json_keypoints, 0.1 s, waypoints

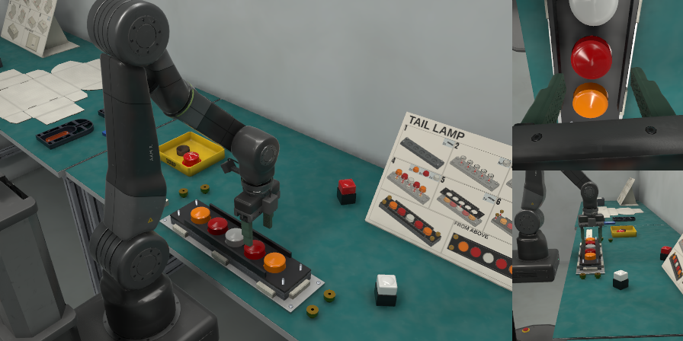R 347 -76 101, 0 1 -100, 99 12 0, 66. Base. Camera -335 -735 902, 60 58 -55, 69 -73 -2
{"arm": {"points": [346.5, -77.2, 220.8, 304.3, -81.2, 100.6, 389.4, -70.8, 101.0]}, "base": [0.0, 0.0, 0.000]}

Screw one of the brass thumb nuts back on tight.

{"arm": {"points": [353.2, -133.9, 222.5, 323.4, -140.3, 102.6, 382.6, -127.8, 102.5]}, "base": [0.0, 0.1, 0.000]}
